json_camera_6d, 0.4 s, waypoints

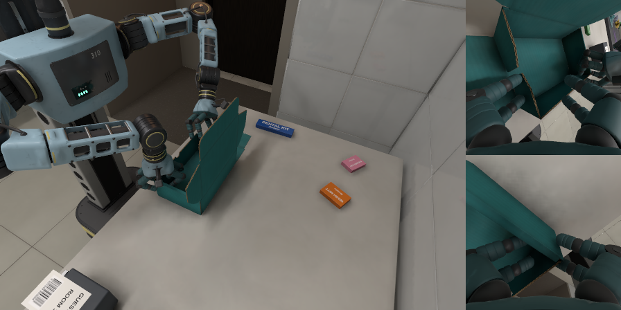R -212 92 793, -5 68 74, -96 16 -21, 33, tips 18 -26 110, 19 23 109, -19 22 109, -19 -21 108. L -99 -54 888, -7 100 -7, -56 -10 -82, 59, tips 19 37 122, 19 -38 123, -19 -37 122, -19 38 122. Base. Camera 684, 4 -69 -72
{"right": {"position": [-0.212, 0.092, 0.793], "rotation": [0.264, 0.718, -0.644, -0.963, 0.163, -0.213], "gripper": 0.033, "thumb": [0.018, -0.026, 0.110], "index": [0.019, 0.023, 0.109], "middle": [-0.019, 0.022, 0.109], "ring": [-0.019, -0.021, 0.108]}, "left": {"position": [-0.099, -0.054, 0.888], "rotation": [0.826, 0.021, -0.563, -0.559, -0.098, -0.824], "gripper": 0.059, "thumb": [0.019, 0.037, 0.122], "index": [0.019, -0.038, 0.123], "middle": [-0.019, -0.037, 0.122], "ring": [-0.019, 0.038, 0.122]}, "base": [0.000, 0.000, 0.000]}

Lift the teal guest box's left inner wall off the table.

{"right": {"position": [-0.196, 0.055, 0.772], "rotation": [0.466, 0.665, -0.583, -0.883, 0.312, -0.349], "gripper": 0.031, "thumb": [0.018, -0.023, 0.110], "index": [0.019, 0.023, 0.109], "middle": [-0.019, 0.023, 0.109], "ring": [-0.019, -0.023, 0.109]}, "left": {"position": [-0.057, -0.063, 0.927], "rotation": [0.889, 0.227, -0.398, -0.404, -0.022, -0.914], "gripper": 0.037, "thumb": [0.019, 0.024, 0.111], "index": [0.019, -0.024, 0.111], "middle": [-0.019, -0.024, 0.111], "ring": [-0.019, 0.024, 0.111]}, "base": [0.000, 0.000, 0.000]}
